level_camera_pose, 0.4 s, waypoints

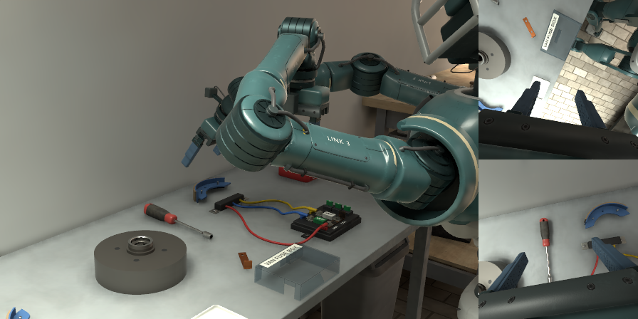R -78 472 1461, -46 82 34, 60 0 80, 110. L 107 342 1100, 0 100 0, 88 0 -48, 60. Base. Camera 652, 1 31 95, 100 -2 0
R480618615454582534560500580110 L527585525500600500588500452060 B500500500

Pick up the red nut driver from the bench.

L527586525 B501552500
